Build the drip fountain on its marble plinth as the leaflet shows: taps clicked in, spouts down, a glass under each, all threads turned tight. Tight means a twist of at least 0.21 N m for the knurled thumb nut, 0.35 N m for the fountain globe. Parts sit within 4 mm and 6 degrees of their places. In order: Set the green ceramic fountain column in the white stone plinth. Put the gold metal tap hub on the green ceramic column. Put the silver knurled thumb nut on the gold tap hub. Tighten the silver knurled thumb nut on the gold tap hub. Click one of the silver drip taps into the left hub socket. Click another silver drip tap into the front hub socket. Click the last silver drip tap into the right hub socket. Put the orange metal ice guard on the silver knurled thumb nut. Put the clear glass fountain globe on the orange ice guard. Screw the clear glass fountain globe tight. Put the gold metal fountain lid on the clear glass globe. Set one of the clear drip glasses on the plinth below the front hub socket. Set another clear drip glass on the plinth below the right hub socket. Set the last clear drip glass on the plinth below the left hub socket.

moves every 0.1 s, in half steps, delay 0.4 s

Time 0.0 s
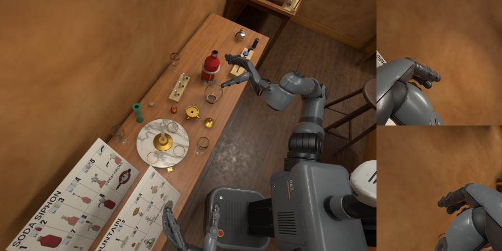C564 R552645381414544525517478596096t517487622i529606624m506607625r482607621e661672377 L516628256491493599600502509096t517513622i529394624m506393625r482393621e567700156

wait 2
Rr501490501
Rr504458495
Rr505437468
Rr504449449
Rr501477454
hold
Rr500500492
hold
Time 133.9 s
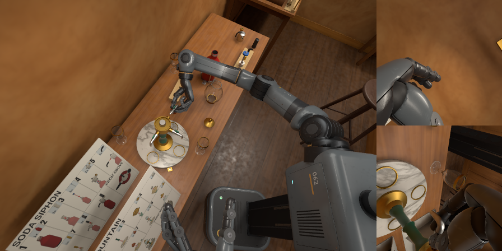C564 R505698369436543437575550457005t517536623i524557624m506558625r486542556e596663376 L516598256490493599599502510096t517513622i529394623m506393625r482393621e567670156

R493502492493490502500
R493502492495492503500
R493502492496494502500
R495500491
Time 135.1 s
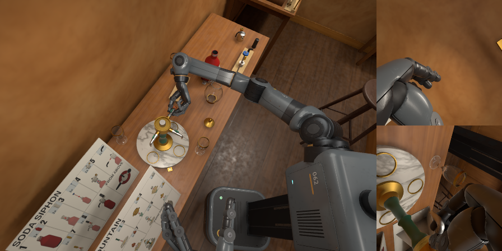C564 R501699364441537429578549461005t517536623i524557624m506558625r486542556e589664373 L516598256490493599599502510096t517513622i529394623m506393625r482393621e567670156

R498498493t502516495i499491497m500490496
R496498489t502518493i499490496m500489495
R495498486t503521492i499489496m500488494
R492498484t503523491i499488495m500487494
R492498481
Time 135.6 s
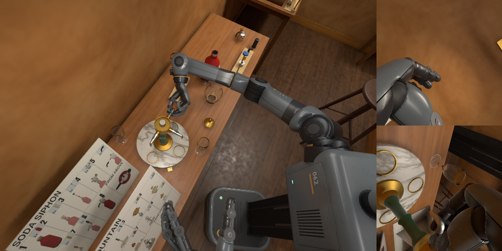C564 R501699364441537429578549461005t517536623i524557624m506558625r486542556e589664373 L516598256490493599600502510096t517513622i529394623m506393625r482393621e567670156

R487498477 L498500493
R485498473m500487493
R498498496500500500500t502523490m500488494 B500500500
R498498496 L496502492
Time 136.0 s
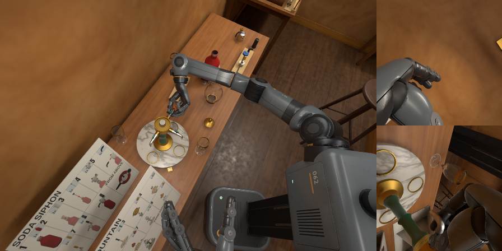C564 R501699363440537429578549460004t517537623i524556624m506558625r486542556e589664373 L516598257491493599600502510096t517513622i529394623m506393625r482393621e567670156

R498498493500500500500
hold
hold
hold
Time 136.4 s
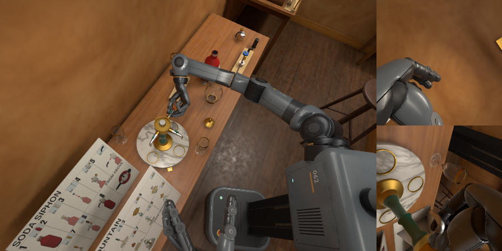C564 R501699363440537429578549460004t517537623i524556624m506558624r486542556e589664373 L516598257491494599600502509096t517513622i529394623m506393625r482393621e567670156

R500498497
R502498504499500502500
hold
R503498502
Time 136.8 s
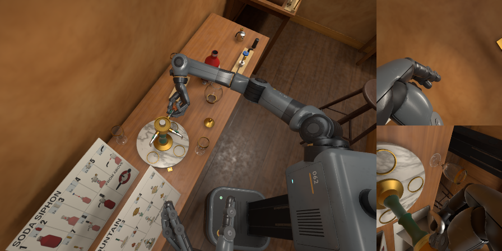C564 R501699363441537429578549460004t517537623i524556624m506559624r486542556e589664373 L516598257491493599600502510096t517513622i529394623m506393625r482393621e567670156

R503498502500500500500
hold
Rt502518493i499491496m500490495
Rt501506498i500497499m500496499
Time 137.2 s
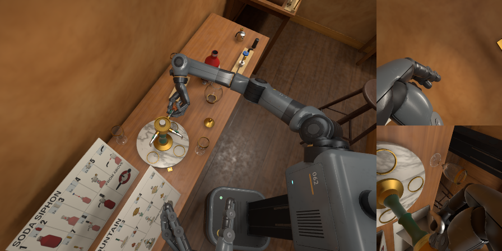C564 R501699363441537428578549460004t517537623i524557624m506559625r486542556e589664373 L515598256491493599600502510096t517513622i529394623m506393625r482393621e567670156

R502498501t500499500i500501500m500501500
Rt500499500i500501500m500501500
Rt500499500i500501500m500502500
R500498500t500498500i500502500m500502500
Rt500494500i501506500m500506500r500499502
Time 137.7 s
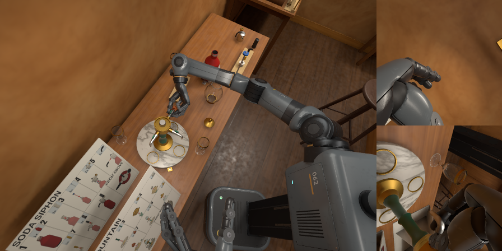C564 R501699363441537428578549460006t517536623i524558625m506559625r486542556e589664373 L515598256491493599600502510096t517513622i529394623m506393625r482393621e567670156

Rt500490500i501511499m500509499r500499505
R503500502m500506499r500499505
R512496514i500505500m500503500r500499506
R521490532i500500501r500499505
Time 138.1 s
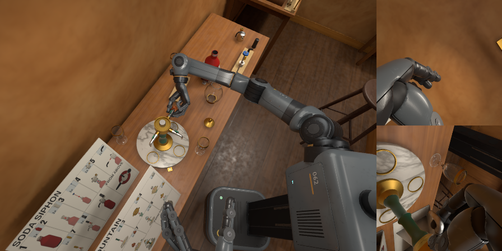C564 R501698363440537429578549460011t517534623i525561625m506562625r486542556e589664373 L516598256491493599600502509096t517513622i529394623m506393625r482393621e567670156

R535484553r500499504
R542482563i500499500
R528486542r500500501
Rr500500501
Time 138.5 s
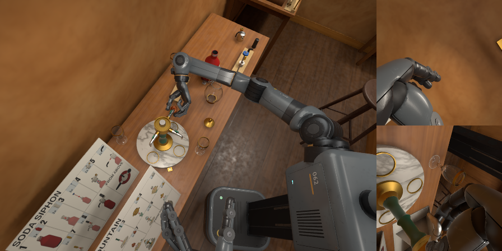C564 R503698366440537429578549460028t517525623i526570624m506569624r487541563e590664373 L515598256491493599600502509096t517513622i529394623m506393625r482393621e567670156

hold
hold
R500500500
hold
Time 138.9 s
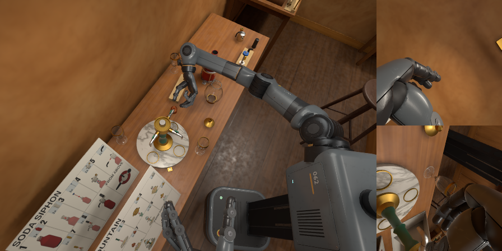C564 R509694376440537429578549460028t517524623i526569625m506569625r487540566e594660377 L516598256491493599600502509096t517513622i529394623m506393625r482393621e567670156

Rt500499501i500502501m500499499
Rt500491502i501511502m500491494
Rt499478502i502523502m500479478
Rt500469499i503530499m500478463
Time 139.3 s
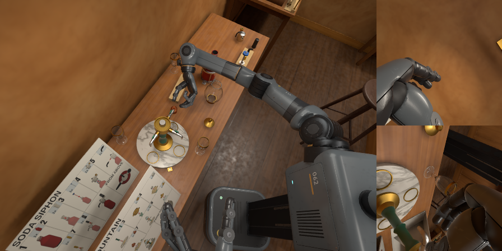C564 R509695375440537429578549460028t517524623i526569625m506569625r487540567e594660377 L515598256491493599600502509096t517513622i529394623m506393625r482393621e567670156

Rt500472497i502524497m500487463
Rm500497477
Rm500498491
Rm500499494
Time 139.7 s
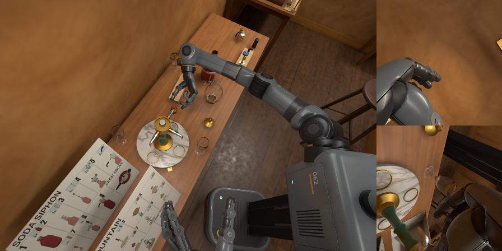C564 R509695375440537429578549460043t516510626i527587627m506553609r487540567e593660377 L515598256491493599600502509096t517513622i529394623m506393625r482393621e567670156

Rm500499496
hold
R502506504506494505500t500511502i499495501
R503516510522484514500t500517502i499490501
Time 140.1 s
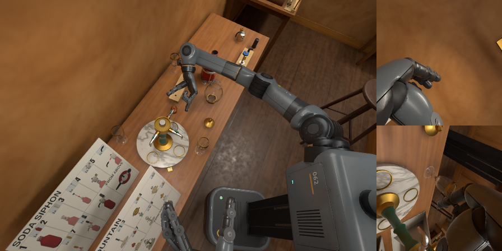C564 R509695375440537429578549460070t517488622i529605624m506544579r487540567e593660377 L516598256491493599600502509096t517513622i529394623m506393625r482393621e567670156

R505524514534476521500t500516501i499489500
R509528517540474523500t500504500i499489500
R509528517540474523500t500503500i499495500
R509526517538474522500t500503500
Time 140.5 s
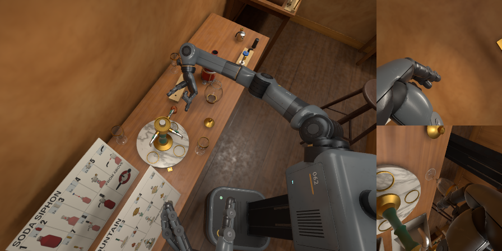C564 R509696376442538428577553465063t517493623i529601625m506544575r487540567e594660377 L516598256491493599600502509096t517513622i529394623m506393625r482393621e567670156

R508528519537474524500t501511500i500493500m500500498r500500499
R508528519539474525500t500501500i500498500m500500499r500501500
R508528516540474523500t500509500i499489500m500500498r500500499
R509526515538474522500t499496500i500502500m500500501r500500501
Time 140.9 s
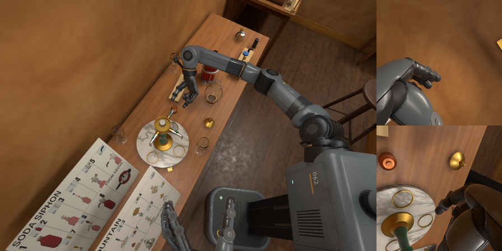C564 R511702380448550430570571499047t517504624i527589625m506544575r487540567e599657380 L516598256491493599600502509096t517513622i529394623m506393625r482393621e567670156

R509528517537474524500t500496500
R509528517539474525500
R509528517539474525500e545492507
R511528516537474524500e544490506
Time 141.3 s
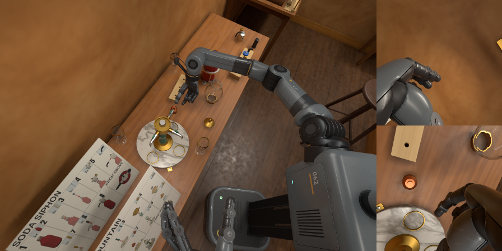C564 R513709384452561437554577534035t517511624i527582625m506544574r487540566e607654383 L516598256491493599600502509096t517513622i529394623m506393625r482393621e567670156

R511528516537474524500
R509528515538474522500
R509530515538474522500
R511530516537474524500
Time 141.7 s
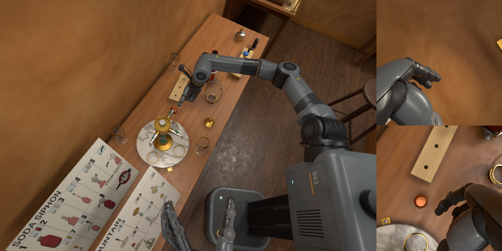C564 R515715388453570447530570565043t517506624i527587625m506544575r487540567e616652385 L516598256491493599600502509096t517513622i529394623m506393625r482393621e567670156

R511530516539474525500
R511530516539476525500
R512532514537476524500
R512532514537474524500
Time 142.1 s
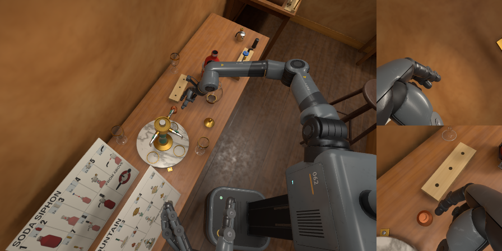C564 R517722392450576458504550587043t517506624i527587625m506544575r487540567e624648386 L516598256491493599600502509096t517513622i529394623m506393625r482393621e567670156

R509526512531478519500
R505512506515490509500
hold
R500500500
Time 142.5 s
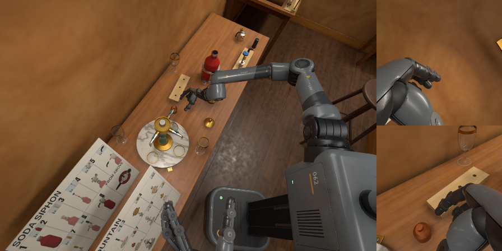C564 R519729396444577471479521595043t517506624i527587625m506544575r487540567e630647386 L516598256491493599600502509096t517513622i529394623m506393625r482393621e567670156

hold
R488514503t500503500i500495500
R464542510
R450558509
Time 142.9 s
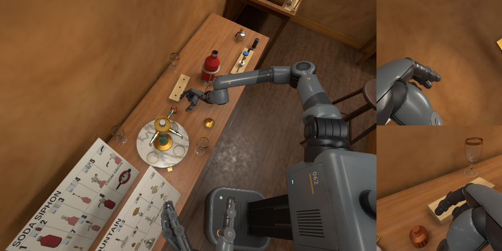C564 R520731397441577474470509595043t517506624i527587625m506544575r487540567e633650385 L516598256491493599600502509096t517513622i529394623m506393625r482393621e567670156

R452556500t500502500i500495500
R461544495
R473532492t500502500
R483522492t500502500
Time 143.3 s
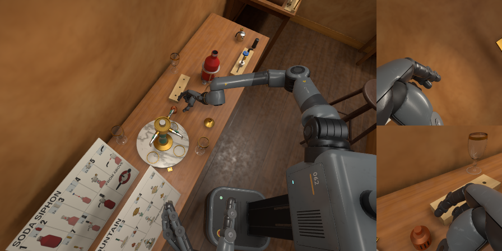C564 R515737398441577474471509595039t517508624i527583625m506544575r487540567e630655384 L516598256491493599600502510096t517513622i529394623m506393625r482393621e567670156

Rt500502500
Rt500503500
Rt500502500i500497500r500500499
Rt500509499i499489498m500500498r500500498
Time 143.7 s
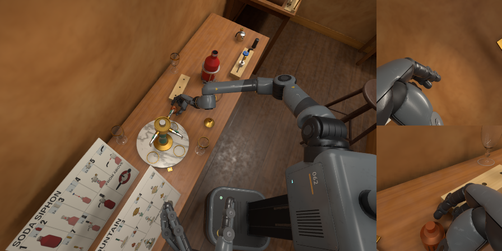C564 R508746397441577474471509595035t517510624i526579625m506544575r487540567e621665381 L515598256491493599600502510096t517513622i529394623m506393625r482393621e567670156

Rt500503500i500495500m500499500r500500499
Rt500504500i500496500m500500501r500500501
Rt500503500i500498501m500500501r500500501
Rt500504500i500496500
Rt500504500i500495500
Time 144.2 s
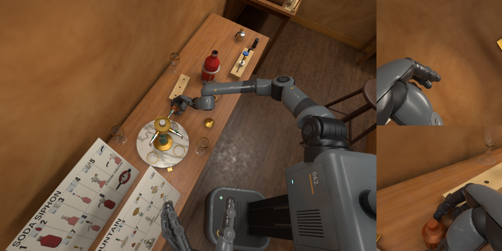C564 R507747397441577474471509595029t517514624i526575625m506544575r487540566e620667380 L516598256491493599600502509096t517513622i529394623m506393625r482393621e567670156

Rt500502500i500498500
Rt500507499i499493498m500500498r500500498
Rt500512498i499489497m500500497r500500497
Rt501513497i499487496m500500497r500500497
Rt501514498i499487497m500500497r500500497
Rm500500497r500500497
Rm500500497r500500497
